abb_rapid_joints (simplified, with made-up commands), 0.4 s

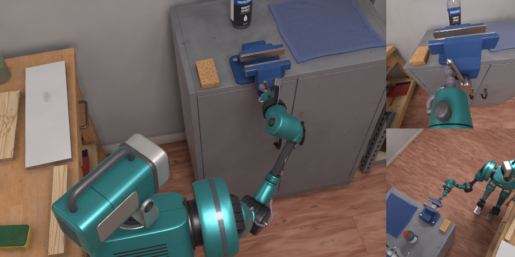R joints 47 17 45 109 -130 70 -42, 506 -413 993, 98 1 -17, 3 -99 12, 40. Torso joints 376. Camera -401 -102 2069, 59 -6 -80, -18 -98 -6
MoveAbsJ [47.0,17.1,44.5,109.2,-130.2,70.2,-41.9], v10, fine, tool0;
g_MoveTo 40.0;
Set_torso [376.4];

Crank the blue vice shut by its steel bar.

MoveAbsJ [48.3,21.9,50.4,91.6,-121.3,67.1,-57.0], v300, fine, tool0;
